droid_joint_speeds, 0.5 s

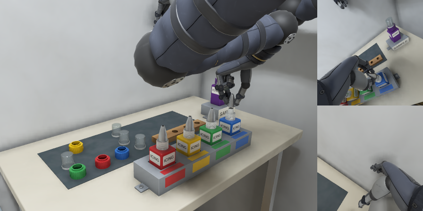R joints 64 26 -41 83 36 -89 32, 681 -190 314, 0 0 -100, 100 0 0, 96, tips 15 -12 123, 21 106 124, 4 106 125, -13 107 122, -28 104 102. L joints 54 -3 -91 103 18 -106 96, 382 -132 137, 0 0 -100, -100 0 0, 10, tips 15 -34 124, 24 -60 125, 6 -59 125, -10 -43 56, -22 -42 51. Torso joints 827. Camera 21 504 374, 67 -66 -34, -70 -72 0

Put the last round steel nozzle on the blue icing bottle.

[0.00, 0.00, 0.00, 0.00, 0.00, 0.00, 0.00, 0.00, 0.000, 0.000, 0.000, 0.000, 0.000, 0.000, 0.000, 0.000, 0.000, 0.000, 0.000, 0.000, 0.000, 0.000, 0.000, -0.05, 0.01, -0.04, -0.05, -0.05, 0.06, 0.01, 1.00, 0.000, 0.000, 0.000, 0.000, 0.000, 0.000, 0.000, 0.000, 0.000, 0.000, 0.000, 0.000, 0.000, 0.000, 0.000, 0.000]
